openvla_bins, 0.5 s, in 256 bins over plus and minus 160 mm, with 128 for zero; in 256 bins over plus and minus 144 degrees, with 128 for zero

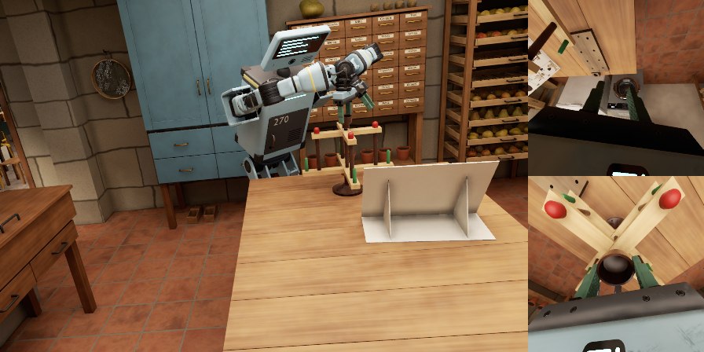R 345 -244 1714, 11 92 36, -61 35 -71, 56. L 505 -331 1908, 60 80 6, 43 -38 82, 40. Base. Camera 1567, -11 -93 -36

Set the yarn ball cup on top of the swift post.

129 128 129 134 180 148 118 128 128 128 128 128 128 94 128 128 128
